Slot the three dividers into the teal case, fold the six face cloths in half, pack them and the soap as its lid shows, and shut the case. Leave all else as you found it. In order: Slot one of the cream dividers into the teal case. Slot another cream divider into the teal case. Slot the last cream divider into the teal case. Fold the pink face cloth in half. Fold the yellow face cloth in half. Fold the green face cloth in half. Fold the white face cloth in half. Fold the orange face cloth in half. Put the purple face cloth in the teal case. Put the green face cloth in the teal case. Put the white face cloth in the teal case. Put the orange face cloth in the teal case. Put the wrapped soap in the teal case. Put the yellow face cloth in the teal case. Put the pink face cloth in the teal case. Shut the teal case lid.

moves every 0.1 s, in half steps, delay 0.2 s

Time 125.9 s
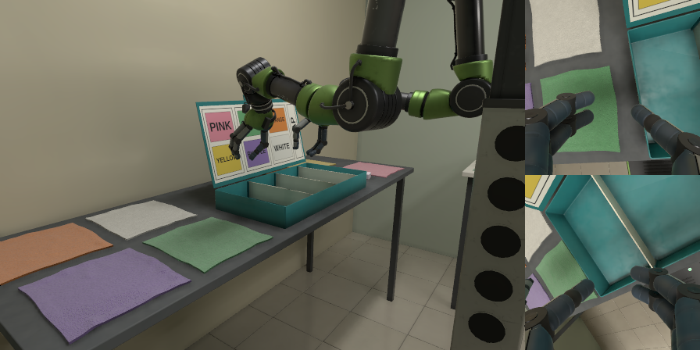C513 R533545531463592491585538537039t500471646i512528646m488528647e640506495 L487545510463592514576521562040t500529646i512472646m488472646e549506427

R489496422511460480500 L504498526499478475500
R491496421511460480500 L503498524499478475500
R491496421513460480500 L503498524496478474500
R491498419513460480500 L504496526495476475500
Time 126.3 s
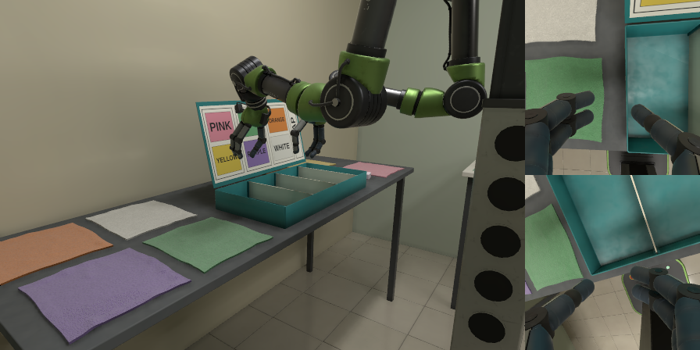C513 R531545518477597490577525559039t500471646i512528646m488528647e636507500 L487545514475597509569511572040t500529646i512472646m488472646e544505433

R491498419514462477500 L504496526494476473500
R491498421514462477500 L505498524495478475500
R495496433511468482500 L504498520493482477500
R497496447509476487500 L502498514495486483500
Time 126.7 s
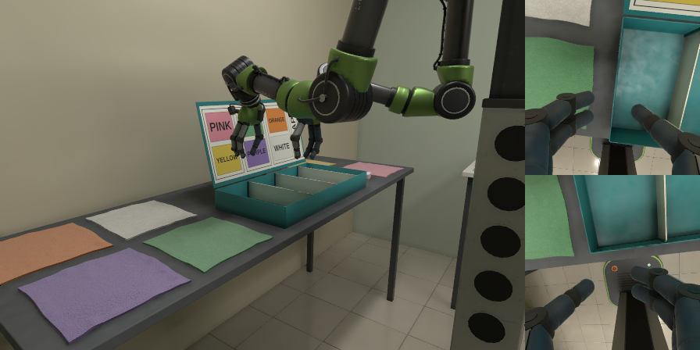C513 R530545504491599495563510577039t500471646i512528646m488528647e628507503 L488545519490599503559503581040t500529646i512472646m488472646e538503439

R499498469506486492500 L502498508
R502498485 L503498503499496496500
hold
hold
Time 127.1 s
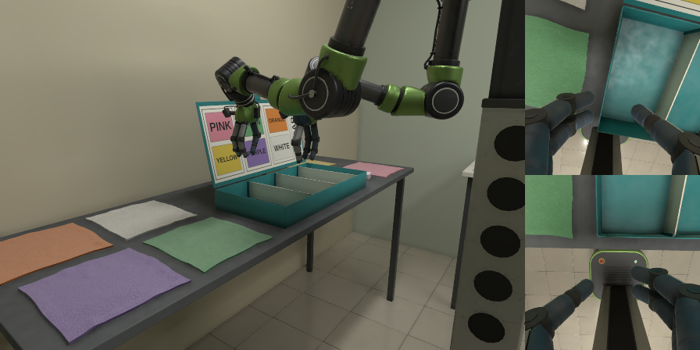C513 R529545496500600500552500585039t500471646i512528646m488528647e623507504 L488545521500600500552500585040t500529646i512472646m488472646e536501442

L502498499
hold
hold
hold
L502498499
